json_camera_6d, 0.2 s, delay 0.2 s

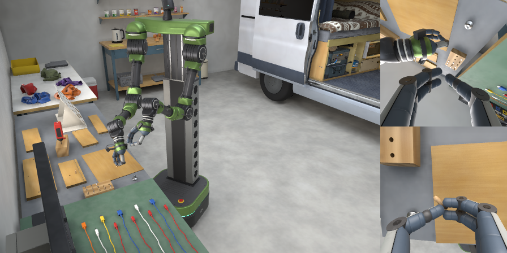R -420 232 1800, -11 94 31, -60 -31 74, 0, tips 0 -7 128, 12 7 131, -12 5 129. L -322 87 1664, -66 72 23, 56 66 -50, 5, tips 0 11 145, 12 -11 146, -12 -11 146. Base. Camera 1045, -1 -90 -43
{"right": {"position": [-0.420, 0.232, 1.800], "rotation": [-0.793, 0.104, -0.601, -0.600, -0.310, 0.737], "gripper": 0.000, "thumb": [0.000, -0.007, 0.128], "index": [0.012, 0.007, 0.131], "middle": [-0.012, 0.005, 0.129]}, "left": {"position": [-0.322, 0.087, 1.664], "rotation": [0.510, 0.202, 0.836, 0.557, 0.664, -0.500], "gripper": 0.005, "thumb": [0.000, 0.011, 0.145], "index": [0.012, -0.011, 0.146], "middle": [-0.012, -0.011, 0.146]}, "base": [0.000, 0.000, 0.000]}

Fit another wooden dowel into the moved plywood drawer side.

{"right": {"position": [-0.398, 0.173, 1.748], "rotation": [-0.562, -0.330, -0.759, -0.729, -0.236, 0.642], "gripper": 0.000, "thumb": [0.000, -0.006, 0.127], "index": [0.012, 0.004, 0.129], "middle": [-0.012, 0.006, 0.129]}, "left": {"position": [-0.349, 0.098, 1.666], "rotation": [0.796, 0.093, 0.598, 0.284, 0.816, -0.504], "gripper": 0.016, "thumb": [0.000, 0.017, 0.145], "index": [0.012, -0.015, 0.147], "middle": [-0.012, -0.016, 0.147]}, "base": [0.000, 0.000, 0.000]}
